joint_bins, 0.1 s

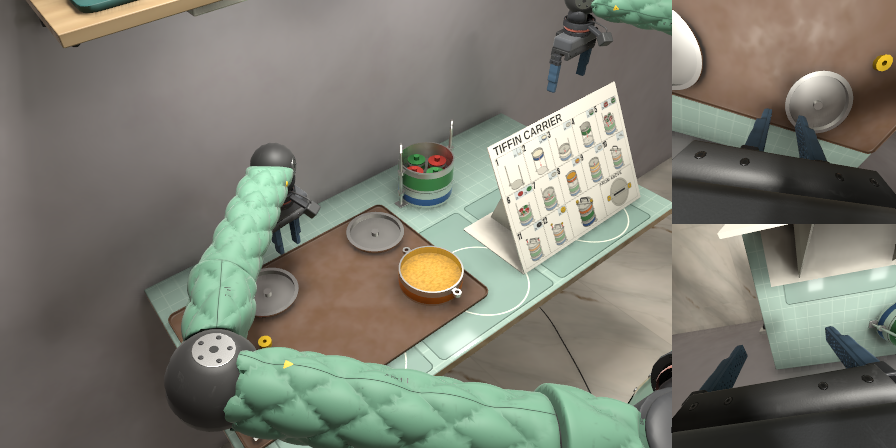R joints 111 70 -99 100 -81 100 -149, 732 -519 241, 0 0 -100, 1 100 0, 110. L joints 104 46 -106 93 -81 83 -131, 847 280 116, 0 0 -100, -6 100 0, 34. Torso joints 540. Base. Camera 65 690 946, 61 -42 -67, -62 -78 -8

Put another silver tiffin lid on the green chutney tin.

128 128 128 128 128 128 128 255 127 133 127 128 126 127 116 80 128 128 128 128
